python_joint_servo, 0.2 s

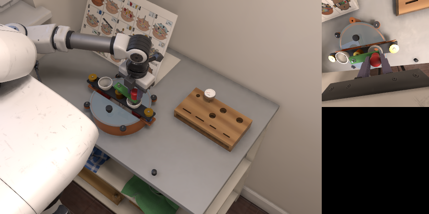R joints -68 98 84 131 84 96 118, 600 41 987, 0 13 -99, -1 -99 -13, 28. Torso joints 672. Base. Camera 10 -496 1949, 49 36 -80, 59 -80 1
arm.servo_j([-1.188, 1.712, 1.463, 2.283, 1.458, 1.675, 2.054])
arm.gripper.move(0.028)
torso.move(0.672)
base.move(0.000, 0.000, 0.000)

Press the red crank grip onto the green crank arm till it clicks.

arm.servo_j([-1.110, 1.758, 1.519, 2.283, 1.492, 1.712, 1.986])
arm.gripper.move(0.000)
